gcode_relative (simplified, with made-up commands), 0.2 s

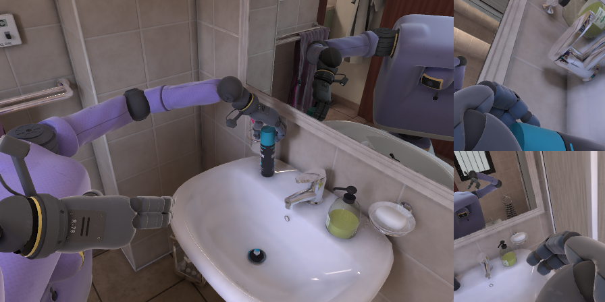R 405 -64 1202, 7 79 -62, 99 -13 -6, 83, tips 17 -11 104, 26 92 107, 7 92 107. L 685 461 979, 17 30 -94, -97 23 -11, 42, tips 17 -4 106, 26 -62 106, 7 -62 106. Camera 524 -414 1531, 3 82 -57, 100 -3 1

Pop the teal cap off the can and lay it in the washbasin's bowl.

T2 G91 G1 X0.0 Y0.0 Z0.0 A0.0 B0.0 C0.0 S27.2
T2 M100 (thumb) 0.4 -1.2 -0.1
T2 M100 (index) 0.0 1.6 0.3
T2 M100 (middle) 0.0 1.6 -0.2
